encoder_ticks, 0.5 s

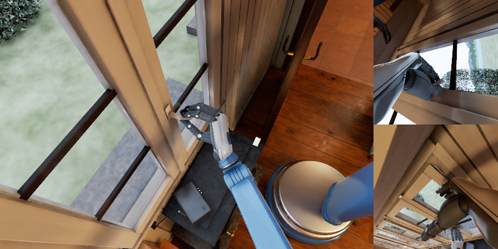R joints 122 44 -70 131 -116 61 -22, 527 72 1954, 22 97 -13, 97 -23 -7, 136, tips 21 -15 175, 30 148 177, 6 149 178, -18 150 173, -40 147 146. L joints 49 79 -87 117 83 50 -79, 706 371 1380, 100 5 -3, -6 83 -55, 3, tips 21 -50 176, 29 -74 178, 6 -75 177, -18 -79 172, -39 -75 155. Torso joints 747. Camera 422 690 2086, 33 -36 -87, -85 -52 -11
3441,2548,1254,3533,732,2739,1799,136,21,-15,175,30,148,177,6,149,178,-18,150,173,-40,147,146,2605,2950,1053,3378,2995,2613,1151,3,21,-50,176,29,-74,178,6,-75,177,-18,-79,172,-39,-75,155,747

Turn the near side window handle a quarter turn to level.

3441,2547,1254,3533,732,2739,1800,136,21,-15,175,30,148,177,6,149,178,-18,150,173,-40,147,146,2574,2899,1070,3395,3076,2757,1265,0,24,-76,166,29,-58,171,7,-68,174,-17,-75,171,-38,-73,154,746
